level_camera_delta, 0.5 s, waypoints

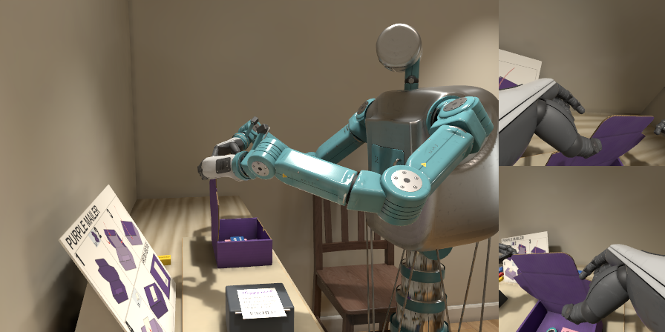R -70 198 1355, 15 56 -82, -99 2 -17, 33, tips 15 14 124, 15 80 125, 6 44 74. L -83 180 1084, -8 39 92, 100 0 9, 32, tips 15 -14 124, 15 -79 126, 7 -44 74. Base. Camera 456, 0 15 99, 100 0 0

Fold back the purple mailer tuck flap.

R444482499479493498501t500500500i500500500m500500500 L500501500t500500500i500500500m500500499 B500500500
